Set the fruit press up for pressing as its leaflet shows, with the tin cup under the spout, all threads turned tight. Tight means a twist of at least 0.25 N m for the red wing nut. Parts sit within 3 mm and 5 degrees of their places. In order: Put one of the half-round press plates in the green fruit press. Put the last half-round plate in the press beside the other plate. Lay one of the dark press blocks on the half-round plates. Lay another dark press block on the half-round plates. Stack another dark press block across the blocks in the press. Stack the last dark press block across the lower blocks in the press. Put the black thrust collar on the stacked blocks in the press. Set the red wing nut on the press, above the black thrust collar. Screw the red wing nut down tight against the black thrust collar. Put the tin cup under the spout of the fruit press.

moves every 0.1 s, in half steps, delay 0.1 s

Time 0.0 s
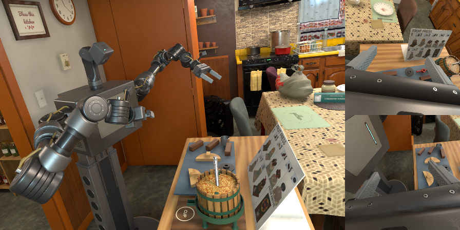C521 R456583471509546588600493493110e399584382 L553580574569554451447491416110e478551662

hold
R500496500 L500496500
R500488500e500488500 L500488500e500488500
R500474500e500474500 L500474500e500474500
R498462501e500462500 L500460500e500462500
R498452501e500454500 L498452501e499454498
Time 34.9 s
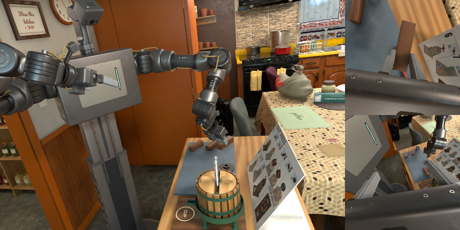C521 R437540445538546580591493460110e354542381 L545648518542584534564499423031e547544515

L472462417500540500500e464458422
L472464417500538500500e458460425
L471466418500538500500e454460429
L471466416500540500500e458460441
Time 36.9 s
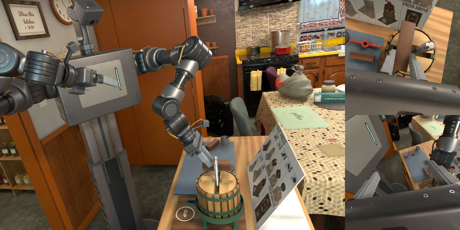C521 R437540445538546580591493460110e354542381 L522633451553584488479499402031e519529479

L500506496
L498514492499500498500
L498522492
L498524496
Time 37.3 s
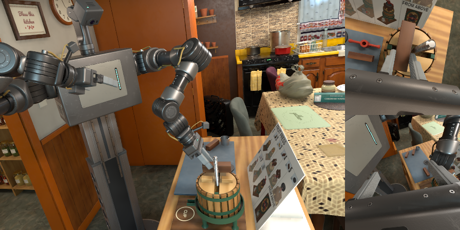C521 R437540445538546580591493460110e354542381 L521635450553584488479499402031e518530479

L499524498
L500524500
L500518500
L499512503
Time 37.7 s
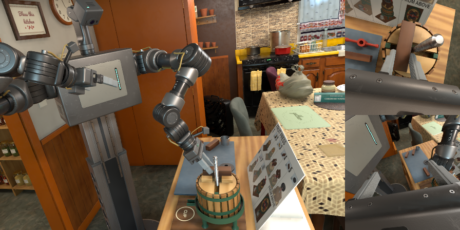C521 R437540445538546580591493460110e354542381 L521640450554584488479499402031e518535478

L500506500
hold
hold
hold
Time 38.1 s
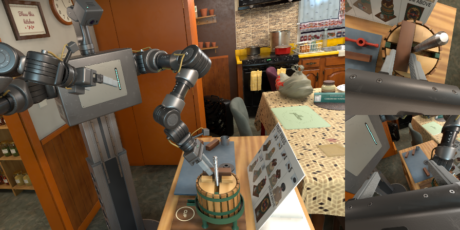C521 R437540445538546580591493460110e354542381 L521641450553584488479499402031e518536478

L500502500500500500511
hold
hold
hold
L500496500
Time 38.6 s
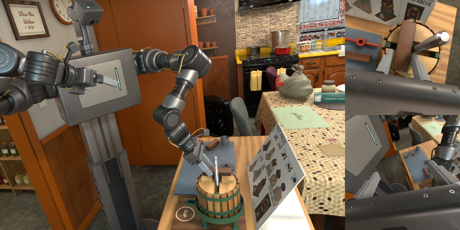C521 R437540445538546580591493460110e354542381 L521641450553584488479499402042e518537478

L495480503
L488464507
L480462522500496509500
L473472539502490517516
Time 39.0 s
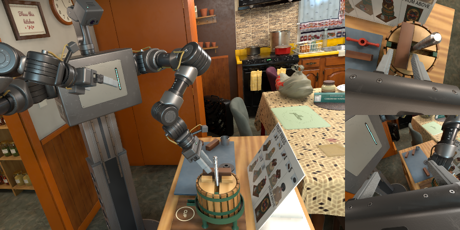C521 R437540445538546580591493460110e354542381 L519637451553584488479499402042e517534478

L470494559501486524500e538478534
L468518573501482529500
L470542581501478531500
L471556583501476531500
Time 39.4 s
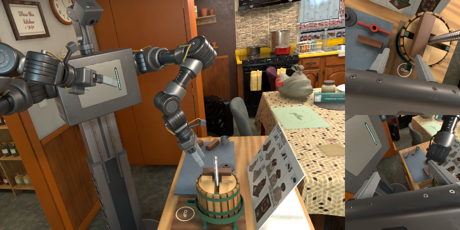C521 R437540445538546580591493460110e354542381 L512638465536593494492497400058e527532487

Re502500499 L472566585500476530500e565574572
L472570585501476527500e561582577
L474572588500474525500e555588587
L479566588500474521500e549586594
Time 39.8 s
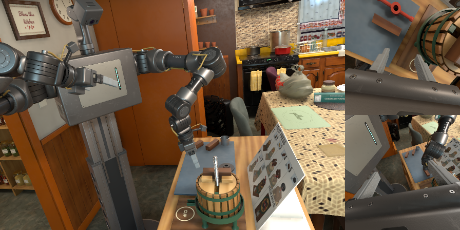C521 R437540445538546580591494460110e354542381 L507652483518598499511497401058e540547502

L483562592500472518500e545574598
L485558596499472516500e535566601
L489552599500472513500e533562614
L494546600501472511500e527554619
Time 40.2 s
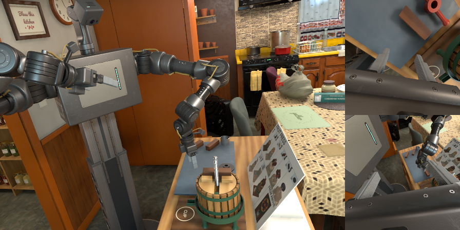C521 R437540445538546580591493460110e354542381 L504663500507600501528499404058e546559517

L500540604502472508500e519536614
L504536606502472504500
L507530607503474501500
L509524608504474498500e502520623
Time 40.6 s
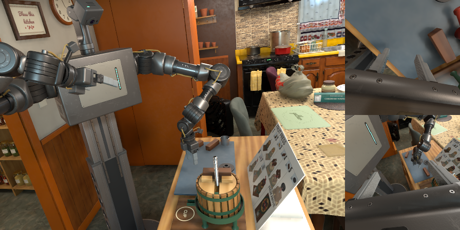C521 R437540445538546580591493460110e354542381 L504672524502600504549502413058e550568546

L515516610505476497500
L518512612506478495500
L519504610507482492500
L521500613508484489500
